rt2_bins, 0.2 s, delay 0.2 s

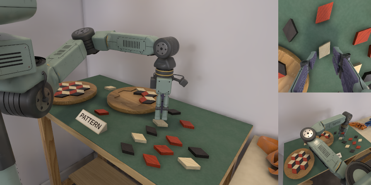R 600 -227 916, 0 0 -100, -83 -56 0, 42. Base. Camera 21 -563 1270, 73 56 -38, 62 -79 3

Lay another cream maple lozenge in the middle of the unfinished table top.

0 129 128 115 126 128 128 165 128 128 128
